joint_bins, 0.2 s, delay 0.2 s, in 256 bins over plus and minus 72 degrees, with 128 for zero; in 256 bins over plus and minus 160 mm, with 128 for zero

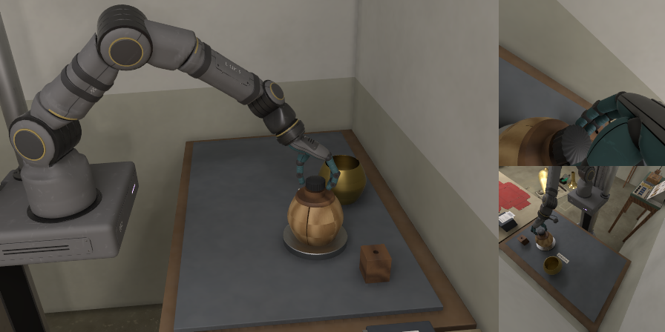R joints 16 41 33 95 -75 37 84, 595 40 172, -1 -1 -100, 93 -37 0, 49, tips 13 8 105, 18 70 105, 3 70 106. Torso joints 584. Base. Camera 425 -871 694, 2 89 -46, 100 -6 -5

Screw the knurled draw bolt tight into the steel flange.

149 153 158 119 141 141 62 156 128 128 128 128 128 128 128 128 128 128 128 128 128
